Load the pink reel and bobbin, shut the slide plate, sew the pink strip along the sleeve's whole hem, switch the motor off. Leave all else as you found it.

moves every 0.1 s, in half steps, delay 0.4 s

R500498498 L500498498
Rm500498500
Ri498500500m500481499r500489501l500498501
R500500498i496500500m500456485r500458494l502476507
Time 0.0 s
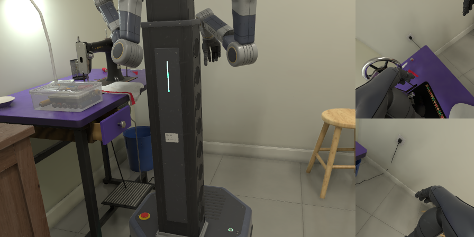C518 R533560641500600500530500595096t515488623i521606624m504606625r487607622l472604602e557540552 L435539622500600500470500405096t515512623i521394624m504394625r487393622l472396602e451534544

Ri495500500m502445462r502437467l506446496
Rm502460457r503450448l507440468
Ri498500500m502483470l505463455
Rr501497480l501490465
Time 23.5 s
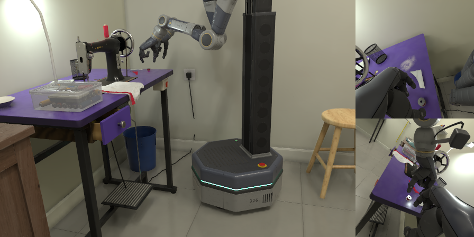C518 R470560717484595475449470420031t515515624i515579625m506544574r490540566l479539560e553540721 L454562694500598519600500500030t515485624i515422625m506457574r490460567l479461560e537534633

L501530496t500495500i500504500
L501536496t500496500i500504500
L503534497t500496500i500504500
L503524497t500496500i500504500
L502512498t500496500i500504500
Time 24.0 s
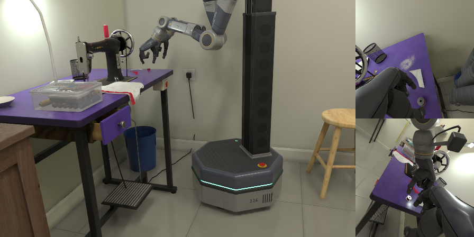C518 R470560717484595475449470420031t515515624i515579625m506544574r490540566l479539560e553540721 L453565693500598519600500500024t515481625i515426625m506457574r490460567l479461560e538535633

Lt500495500i500504500
Lt499495500i499504500
Lt499495500i499504500
Lt500495500i500505500
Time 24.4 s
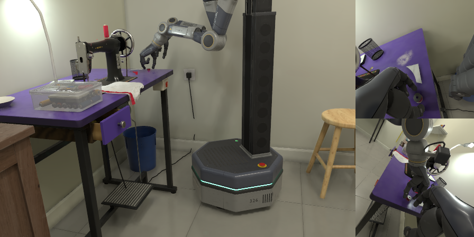C518 R470560717484595475449470420031t515515624i515579625m506544574r490540566l479539560e553540721 L453572693500598519600500500018t515476625i516430625m506457574r490460567l479461560e539535632

Lt500495500i500505500
Lt500495500i501505500
Lt501496499i501504499r500500499
Lt501494498i501506498m500500497r500500497l500500498
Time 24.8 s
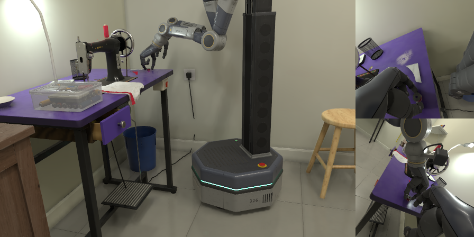C518 R470560717484595475449470420031t515515624i515579625m506544574r490540566l479539560e553540721 L453572693500598519600500500009t515470625i515435625m506457574r490460567l479461560e539535632

hold
Lt500492498i501508498m500500497r500500497l501500497
L506492489m500500497r500500497
L512482474m500500497r500500497l501500497
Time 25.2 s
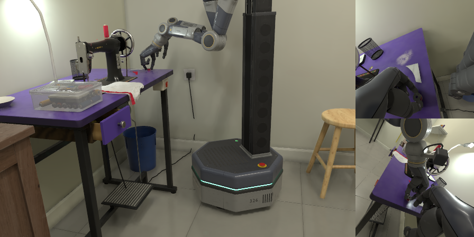C518 R470560717484595475449470420031t515515624i515579625m506544574r490540566l479539560e553540721 L453572693500598519600500500007t515468625i516437626m506457574r490460566l479461560e539535632

L519468451
L523458431m500500497r500499498l500499499
L520460416500496500500
L515466409500492500500
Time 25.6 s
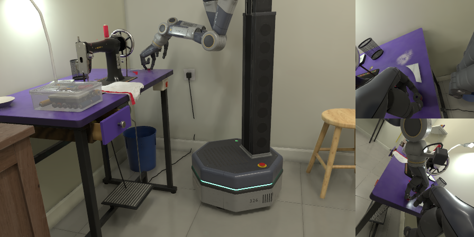C518 R469560718484595475449470420031t515515624i515579625m506544574r490540566l479539560e553540721 L454571692500598519600500500006t515468625i516437626m507456570r490460562l479461556e541536631

L506476413500490500500r499499499l500499499
L500484424498490498500
L497490446
L500492471500498500500
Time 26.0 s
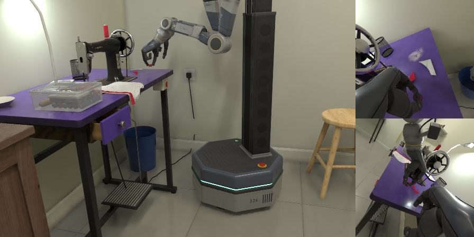C518 R470560717484595475449470420031t515515624i515579625m506544574r490540566l479539560e553540721 L458563676499598519600501502006t515468625i516437626m507456566r490459560l479460555e549539626

L501496488
hold
hold
L502498500
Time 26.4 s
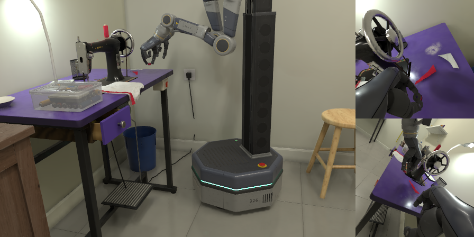C518 R469560717484595475449470420031t515515624i515579625m506544574r490540566l479539560e553540721 L458560661499598519600500507006t515468625i516437626m507456566r490458559l479459554e552540624

hold
B501505498
B502513494
B503522490
B503531486
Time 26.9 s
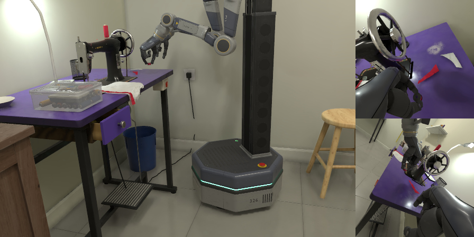C518 R470560717484595475449470420031t515515624i515579625m506544574r490540566l479539560e553540721 L458559661499598519600500508006t515468625i516437626m507456566r490458559l479459554e552540624

B505540483
B506547479
B507553476
R500500498 B508557474
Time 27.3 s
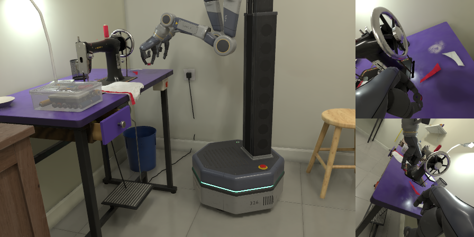C518 R471560712483595475447470421031t515515624i515579625m506544574r490540566l479539560e555540713 L458559655499598519600500505006t515468625i516437626m507456566r490458559l479459554e551540616

B509561472
B509565471
B510567470
B510567470
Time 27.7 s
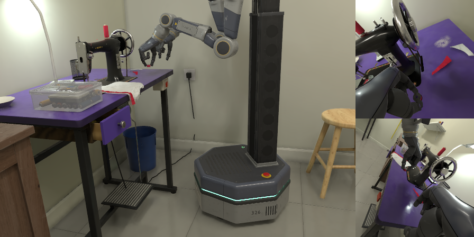C518 R476560695481595476441470425031t515515624i515579625m506544574r490540566l479539560e560540691 L459559640500598519600500498006t515468625i516437626m507456566r490458559l479459554e548540594

B509566470
B509564471
B509560473
B508556475
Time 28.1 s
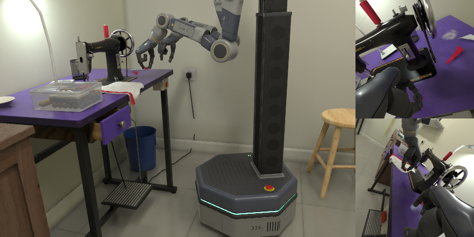C518 R480560674479595478434470431031t515515624i515579625m506544574r490540566l479539560e563540662 L458559621502598519599500488006t515468625i516437626m507456566r490458559l479459554e542540567

B507551477
B506544480
B504536484
B503528487
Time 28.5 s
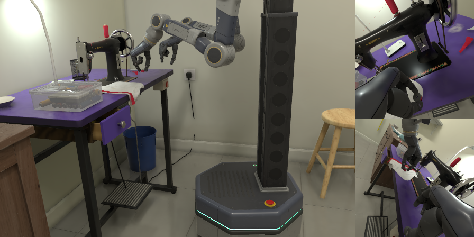C518 R481560655477595480429470437031t515515624i515579625m506544574r490540566l479539560e563540636 L455559604504598519598500480006t515468625i516437626m507456566r490458559l479459554e535540543

B503520491
B502511495
hold
Lt502492498
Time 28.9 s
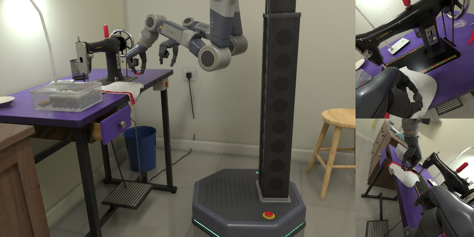C518 R482560643476595482425470441031t515515624i515579625m506544574r490540566l479539560e562540620 L452559593505598519597500475006t515468625i516437626m507456566r490458559l479459554e529540528

hold
hold
hold
L489492494
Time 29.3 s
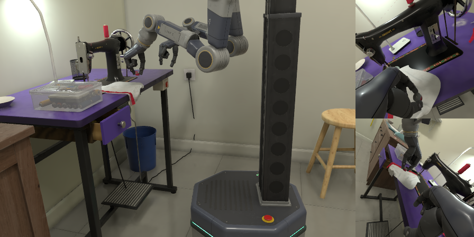C518 R482560641476595482425470441031t515515624i515579625m506544574r490540566l479539560e562540617 L452559592505598518597500474006t515468625i516437626m507456566r490458559l479459554e528540526

L475482491
L457470479
L440462463
L430466444500498500500
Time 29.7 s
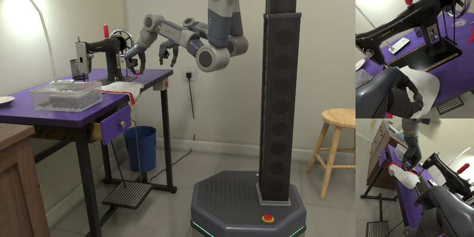C518 R482560641476595481425470441031t515515624i515579625m506544574r490540566l479539560e562540617 L451559591505598518597500474006t516468625i516437626m507456566r490458559l479459554e527539526

L428478434500496500500
L429494428502494500500t500492498
L429510432
L424528445500496502500
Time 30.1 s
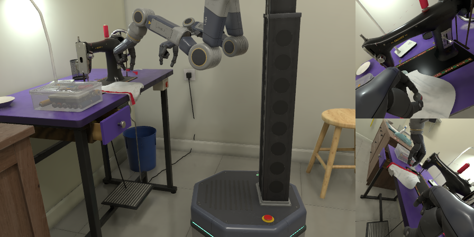C518 R482560641476595481425470441031t515515624i515579625m506544574r490540566l479539560e562540617 L439552583505598518597500474006t516468625i516437626m507456566r490458559l479459554e519537528

L420540463
L417546486500498500500
L415546505
L423540516500498502500
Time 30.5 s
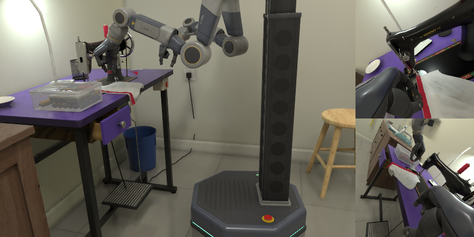C518 R482560641476595482425470441031t515515624i515579625m506544574r490540566l479539560e562540617 L422554569505598519597500478006t516468625i516437626m507456566r490458559l479459554e512535527

L438532522
L461520518
L481510512
hold
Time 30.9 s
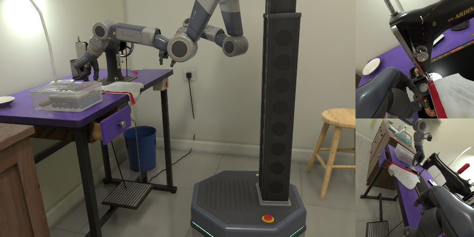C518 R482560641476595482425470441031t515515624i515579625m506544574r490540566l479539560e562540617 L403564568505598519598499479006t516468625i516437626m507456566r490458559l479459554e499528529

hold
hold
hold
Lt499492498
